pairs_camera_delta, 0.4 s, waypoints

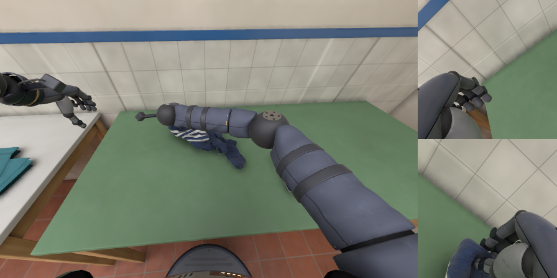R -167 -92 679, -3 41 91, -11 -91 41, 0, tips 17 40 125, 23 56 127, 3 53 126, -13 47 122, -27 49 109. L -394 -76 449, -1 56 83, 10 82 -56, 60, tips 15 -9 124, 21 -84 126, 4 -85 125, -12 -85 122, -28 -87 109. Head 0 46. Camera 520, 0 -70 -72

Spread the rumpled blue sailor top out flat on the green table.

R: position x=-37 y=+29 z=+7 rotation rx=+0.0 ry=-6.0 rz=-5.9 thumb thumb_x=+2 thumb_y=+36 thumb_z=-19 index index_x=-4 index_y=-21 index_z=-9 middle middle_x=+1 middle_y=-11 middle_z=-6 ring ring_x=+0 ring_y=+0 ring_z=+0 little little_x=+0 little_y=+0 little_z=+0 | L: position x=-26 y=+7 z=+0 rotation rx=+0.1 ry=-1.6 rz=-1.7 grip=+1 thumb thumb_x=+0 thumb_y=+1 thumb_z=+0 index index_x=+0 index_y=+0 index_z=+0 middle middle_x=+0 middle_y=-1 middle_z=+0 ring ring_x=+0 ring_y=+0 ring_z=+0
